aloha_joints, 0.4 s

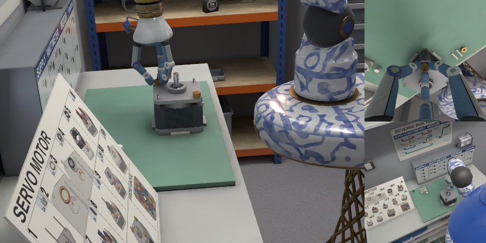R joints -34 24 -51 113 25 57 139, 448 -44 117, -4 6 -100, -98 -19 3, 17, tips 0 -18 147, 14 8 147, -14 7 147. Torso joints 536. Base. Camera 451 1180 583, -4 -90 -43, -100 7 -5
[-0.586, 0.422, -0.886, 1.976, 0.443, 0.997, 2.425, 0.12, 0.000, -0.018, 0.147, 0.014, 0.008, 0.147, -0.014, 0.007, 0.147, 0.536, 0.000, 0.000, 0.000]

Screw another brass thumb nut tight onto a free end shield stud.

[-0.441, 0.376, -0.708, 1.962, 0.358, 0.986, 1.756, 0.17, 0.000, -0.020, 0.147, 0.018, 0.010, 0.147, -0.017, 0.009, 0.147, 0.536, 0.000, 0.000, 0.000]
